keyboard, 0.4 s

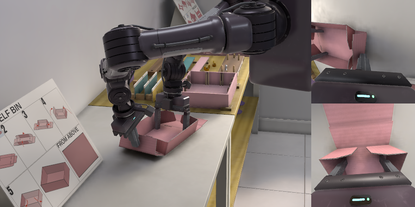R 28 735 1665, -7 99 -11, 85 0 -52, 100. L -89 694 1473, 17 94 29, -49 34 -80, 0. Base. Camera 750, -1 36 93, 100 4 0

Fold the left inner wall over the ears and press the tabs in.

L> d27 r13 w45
